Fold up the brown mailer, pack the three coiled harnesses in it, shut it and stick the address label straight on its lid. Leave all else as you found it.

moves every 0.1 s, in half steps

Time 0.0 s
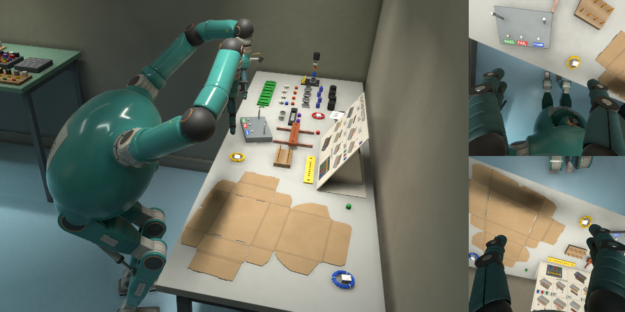C532 R506663575499600500484500599126t500425646i512574647m488574647e486634508 L518669655500600500515500401126t500575645i512426647m488426647e468634707

hold
R500494500e515510504 L500494500e510510502
R498478501e535518510 L497478499e524518504
R498462501499500498500e531502510 L500462500e529514502
R499452498e510474507 L500452500499500498500e527504497
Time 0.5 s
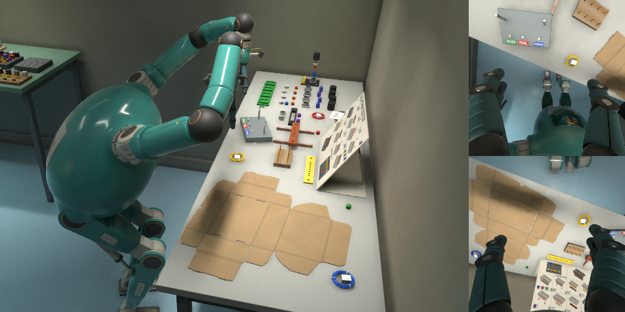C532 R506657575500600500484500599126t500425646i512574647m488574647e490635510 L517663654500600499515499401126t500575645i512426647m488426647e472636707

R499452498e497460503 L498452501e521494493
R500458500e495460502 L500458500e510480493
R503474501e496466500 L502474499501500502500e500472496
R504492500501500502500 L503494501
L503504501
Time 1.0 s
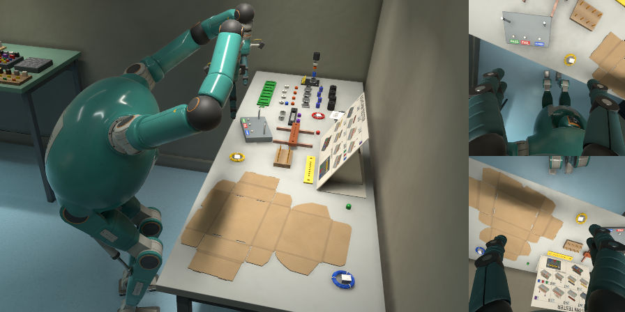C532 R506650575500600500484500599126t500425646i512574647m488574647e490627510 L517656654500600499515499401126t500575645i512426647m488426647e474632706

R500502500
hold
hold
R500500500 B500499499
B500496491
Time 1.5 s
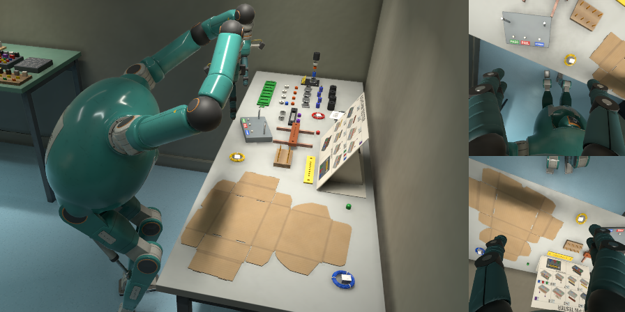C532 R506650574499600500484500599126t500425646i512574647m488574647e490627510 L518656654500600499515499401126t500575645i512426647m488426647e475632706

B499491478
B498484462
B497478449
B496474439
B495471432
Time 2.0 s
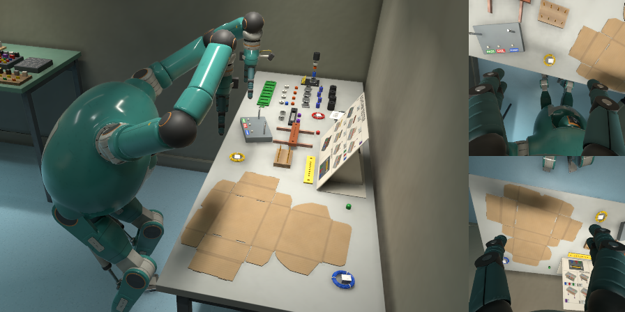C532 R499650545499600500502500600126t500425646i512574647m488574647e474627489 L525656622500600500497499400126t500575645i512426647m488426647e489632684

B495469428
B495469428
B496471431
B496474438
B497478447
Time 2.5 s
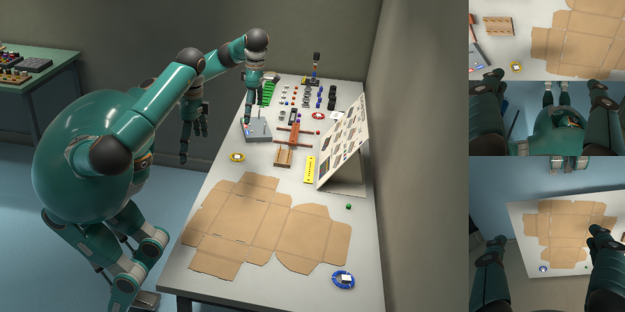C532 R480650506499600501527499596126t500425646i512574647m488574647e441627457 L524656574500600500472500404126t500575645i512426647m488426647e506632642

B497483460
B498489474
B499495488
hold
hold
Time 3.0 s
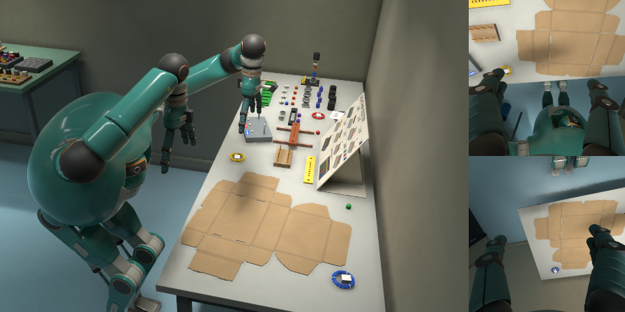C532 R473650498500600501533499594126t500425646i512574647m488574647e428627449 L522656563500600500466500406126t500575645i512426647m488426647e509632628

hold
hold
hold
hold
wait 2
R504502500
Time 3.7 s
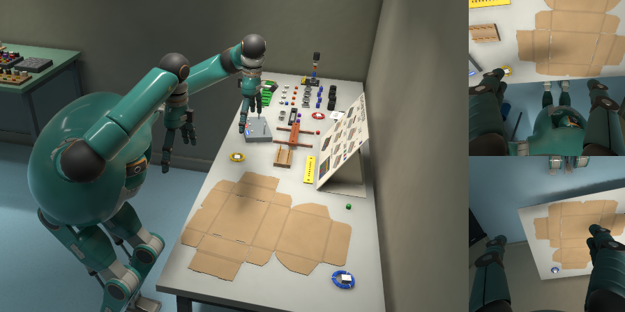C532 R473650498499600501533500594126t500425646i512574647m488574647e428627449 L522656563500600500466500406126t500575645i512426647m488426647e509632628

R511504500500500496500
R520508500501500493500
R528512498500498489500
R538516496498498486500e502502499
R546518495497498484500e500500500
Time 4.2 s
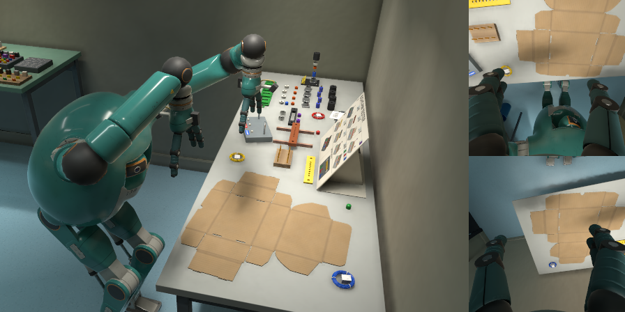C532 R479652497506600501532498595126t500425646i512574647m488574647e429628449 L522656563500600500466500406126t500575645i512426647m488426647e509632628

R554520493498496481500e504506498
R562522492496494477500e505510498
R569522488494494472500e505510496
R577522485490492469500e505510496
R583520484490488467500e505510496
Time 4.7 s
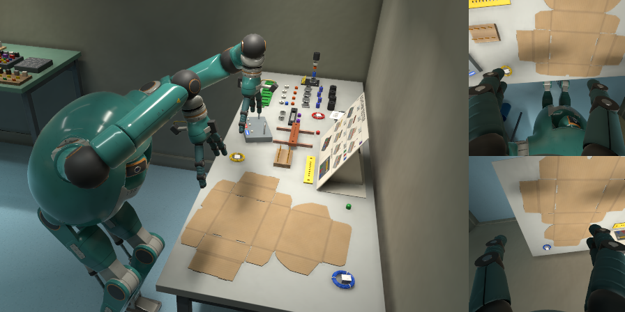C532 R498658495529596497526495596126t500425646i512574647m488574647e430630448 L522656563500600500466500406126t500575645i512426647m488426647e509632628

R586520481487484466500e505514496
R588514480481480463500e505514496
R589512479478478462500e506518493
R590508481473474460500e506516493
R588506482468470459500e504516494
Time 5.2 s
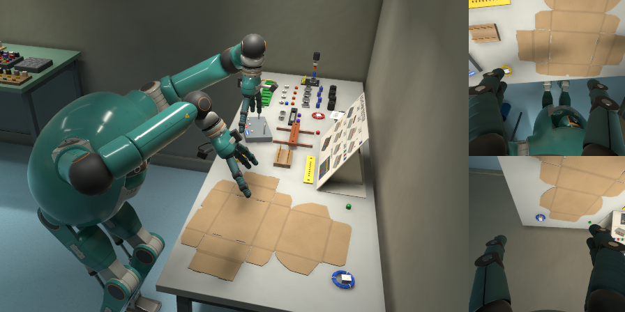C532 R520662490557582491510505599126t500425646i512574647m488574647e432634447 L522656563500600500466500406126t500575645i512426647m488426647e509632628

R583502489464464459500e504518494
R578500498459460459500e503520492
R570498508455458459500e506520493
R561500518450454461500e506520493
R552504531446448463500e506522493
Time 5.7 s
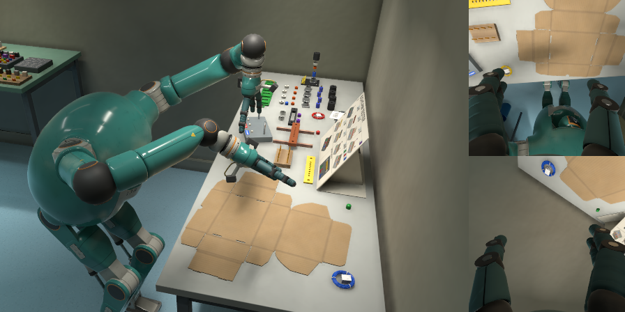C532 R544662490588548494481547586126t500425646i512574647m488574647e434639446 L522656563500600500466500406126t500575645i512426647m488426647e509632628

R541508541444446464500e503522492
R529512549441446463500e504520494
R517516552440444464500e501520493
R509522553439444466500e502516495
R501528550438444469500e505516498
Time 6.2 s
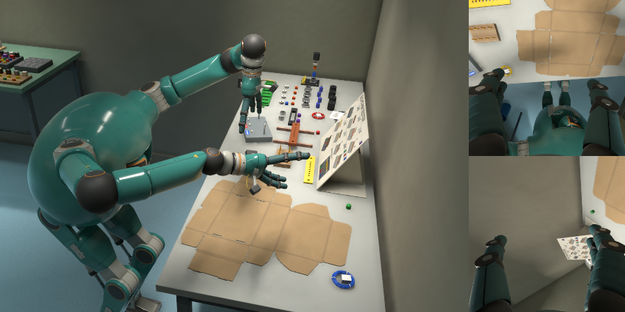C532 R551665503595521524472590533126t500425646i512574647m488574647e435644445 L522656563500600500466500406126t500575645i512426647m488426647e509632628

R494534553438444471500e505514498
R484536556445442475500e506512499
R475534560452440480500
R470530560461442487500
R467522557469446494500e516510506
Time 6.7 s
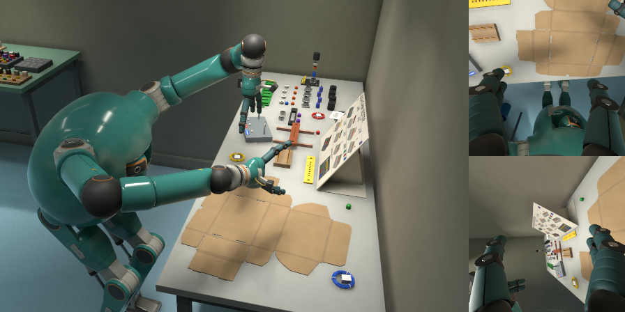C532 R546674518578521559489597479126t500425646i512574647m488574647e438647445 L522656563500600500466500406126t500575645i512426647m488426647e509632628

R466522546473452503500e516512506
R465530529472458511500e519510509
R467536515469462514500e520508511
R470542501467468515500e518508510
R473548484464474518500e520510511
